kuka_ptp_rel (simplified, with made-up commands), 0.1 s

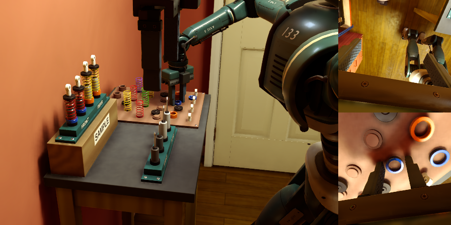R joints 102 69 -123 104 -91 67 -107, 417 -371 13, 0 0 -100, -62 -79 0, 37. L joints 1 121 31 104 130 -108 29, 316 366 388, 0 0 -100, 0 -100 0, 110. Torso joints 405. Base. Camera 218 835 547, 17 -89 -43, -98 -19 1

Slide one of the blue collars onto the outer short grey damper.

R: GRIP(25.8)
